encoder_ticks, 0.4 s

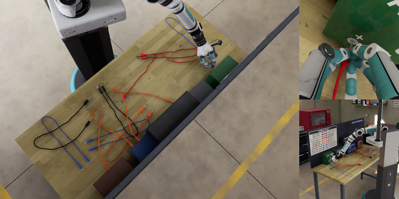R joints -73 87 59 85 -38 64, 426 658 57, 73 28 -62, 16 -96 -25, 5, tips 0 -8 144, 9 -2 144, 5 7 144, -4 14 146, -12 -9 146. Torso joints 932. Base. Camera 868 15 1351, -27 15 -95, 37 93 4
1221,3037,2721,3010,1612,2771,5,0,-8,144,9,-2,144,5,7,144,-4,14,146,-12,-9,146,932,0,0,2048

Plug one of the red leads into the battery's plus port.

1235,3058,2673,3033,1622,2728,9,0,8,133,-14,5,126,-9,-13,125,10,-13,125,15,6,124,932,0,0,2048
